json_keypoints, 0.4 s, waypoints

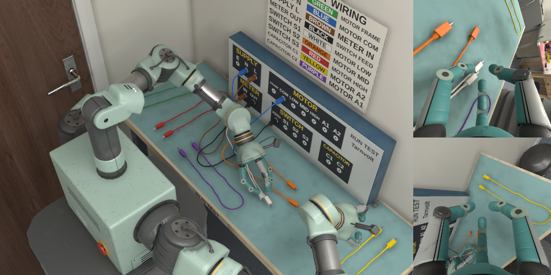R 486 -369 199, 64 -6 -77, -76 7 -64, 30, tips 0 -23 146, 20 11 147, -20 11 147. L 472 -50 47, -14 -75 -64, -12 -63 77, 30, tips 0 23 147, 20 -12 147, -20 -11 146. Base. Camera -261 -752 1411, 40 54 -75, 78 -62 -3
{"right": {"points": [409.6, -361.9, 291.3, 505.5, -370.9, 215.5, 467.5, -367.5, 183.4], "thumb": [0.0, -23.0, 146.3], "index": [20.0, 11.2, 146.8], "middle": [-19.7, 11.4, 146.6]}, "left": {"points": [488.4, 40.4, 123.8, 468.6, -65.6, 65.6, 474.5, -34.1, 27.5], "thumb": [0.0, 22.7, 146.6], "index": [20.2, -11.8, 146.9], "middle": [-19.7, -11.2, 146.4]}, "base": [0.0, 0.0, 0.000]}

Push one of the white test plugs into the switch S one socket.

{"right": {"points": [410.0, -362.8, 290.7, 505.8, -371.8, 214.9, 467.9, -368.5, 182.9], "thumb": [0.0, -22.6, 146.4], "index": [19.4, 10.7, 146.0], "middle": [-19.6, 11.5, 146.7]}, "left": {"points": [490.0, 4.2, 98.4, 468.5, -101.3, 39.9, 475.0, -69.9, 2.0], "index": [20.8, -11.8, 146.3], "middle": [-19.6, -11.0, 146.8]}, "base": [0.1, -0.3, 0.000]}
